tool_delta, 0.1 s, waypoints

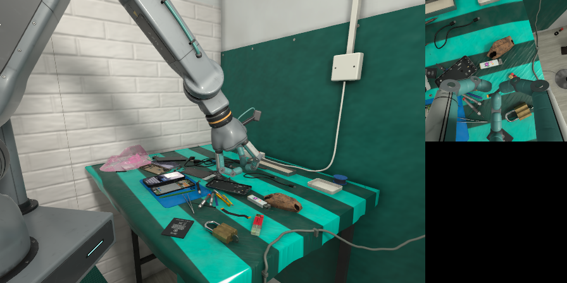R 83 203 550, 42 88 22, -11 28 -95, 15, tips 0 -16 132, 13 8 132, -13 8 132. Camera 1077, 0 22 97, 100 1 0

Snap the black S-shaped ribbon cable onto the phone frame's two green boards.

R493497503499494490501t500500500i500500500m500500500
